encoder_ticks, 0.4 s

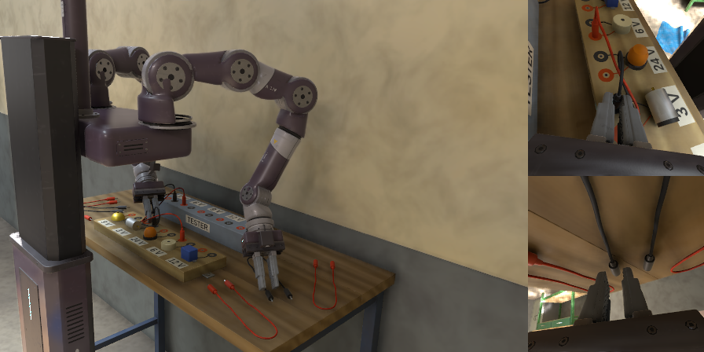R joints 26 83 13 110 65 -46 39, 184 -414 851, -33 -57 -75, 87 -50 0, 20. L joints 16 82 20 108 -99 -39 141, 188 82 874, -29 -72 -63, -93 37 0, 12. Torso joints 889. Base. Camera -514 -1049 1348, 70 67 -25, 70 -71 5
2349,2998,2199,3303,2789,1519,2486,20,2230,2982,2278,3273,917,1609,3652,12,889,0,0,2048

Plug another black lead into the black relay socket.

2317,3052,2190,3251,2856,1498,2463,0,2224,2984,2282,3268,932,1616,3644,0,888,0,0,2048
